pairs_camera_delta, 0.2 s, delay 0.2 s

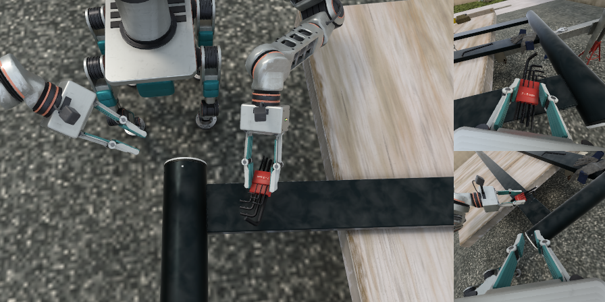R -201 -23 908, 71 38 59, -36 92 -16, 28. L 80 70 984, -4 98 20, -91 -12 40, 48. Camera 1071, -1 -39 -92

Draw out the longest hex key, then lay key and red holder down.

R: position x=+46 y=+62 z=-15 rotation rx=-4.4 ry=-3.3 rz=+13.5 | L: position x=-75 y=-17 z=-13 rotation rx=-4.9 ry=+17.4 rz=+7.0 grip=-10
